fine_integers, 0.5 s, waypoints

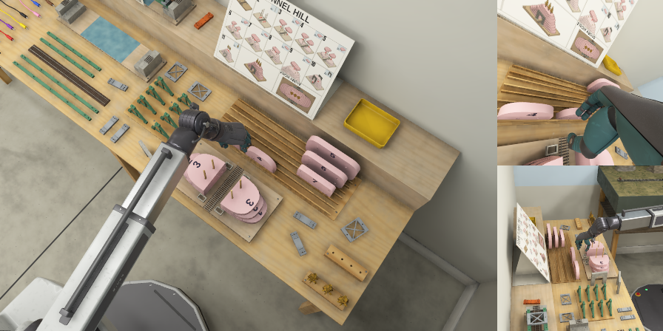R 774 106 128, -8 -5 -100, 85 -52 -4, 35, tips 15 23 122, 21 72 123, 4 72 123, -13 72 119, -27 74 108. Base. Camera 381 -296 1386, 27 23 -93, 66 -76 0
77362,10625,12781,27283,15351,-1456,3457,1500,2262,12181,2065,7192,12262,407,7246,12289,-1299,7226,11911,-2719,7396,10770,0,0,0

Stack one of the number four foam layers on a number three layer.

80501,17517,10249,19396,18761,-3859,3470,1549,2248,12181,2062,7193,12260,403,7224,12289,-1296,7228,11908,-2721,7433,10765,-1,-10,1
